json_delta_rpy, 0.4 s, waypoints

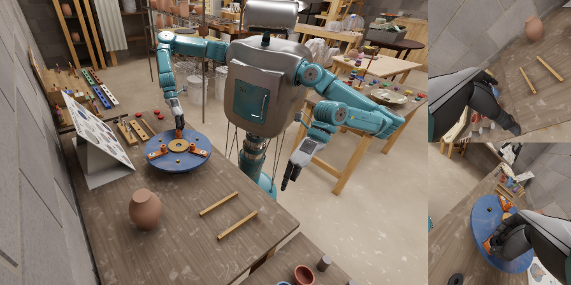R 436 -200 116, 1 0 -100, 44 90 0, 20, tips 13 28 124, 25 63 125, 7 64 125. L 474 388 212, 0 -1 -100, -100 -1 0, 72, tips 15 12 123, 16 -106 124, 6 -44 74. Base. Camera 1003 504 706, -61 -51 -61, -66 75 3

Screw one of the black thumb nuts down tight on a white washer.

{"right": {"position": {"x": -1.6, "y": -1.1, "z": -0.1}, "rotation": {"roll": -0.3, "pitch": 0.1, "yaw": -13.4}, "grip": 0.06, "thumb": {"thumb_x": 7.7, "thumb_y": 30.2, "thumb_z": -12.1}, "index": {"index_x": -3.3, "index_y": -15.8, "index_z": -5.5}, "middle": {"middle_x": -1.4, "middle_y": -16.1, "middle_z": -7.5}}, "left": {"position": {"x": -0.5, "y": -0.3, "z": -0.2}, "thumb": {"thumb_x": 0.3, "thumb_y": -0.5, "thumb_z": 0.5}, "index": {"index_x": 0.0, "index_y": 0.8, "index_z": 0.3}, "middle": {"middle_x": 0.3, "middle_y": 0.1, "middle_z": 0.5}}, "base": {"forward": 0.0, "left": -0.1, "turn_left": 0.0}}
